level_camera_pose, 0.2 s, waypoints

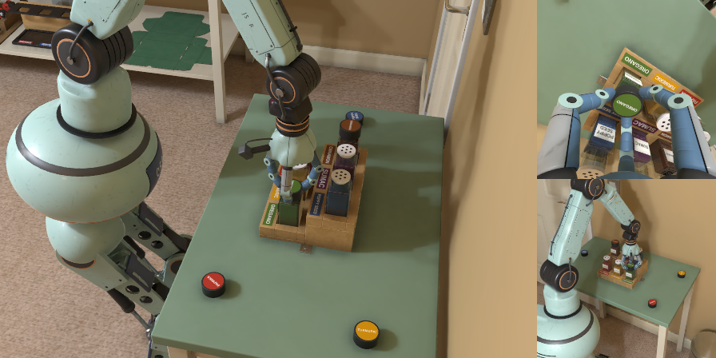R 43 839 903, 0 100 0, 21 0 98, 38, tips 0 -26 145, 23 14 145, -24 14 145. Base. Camera 954, 0 67 74, 100 0 0
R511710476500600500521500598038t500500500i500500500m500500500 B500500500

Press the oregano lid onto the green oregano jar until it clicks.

R511710476500600500521500598039t500498500i502501500m499501500
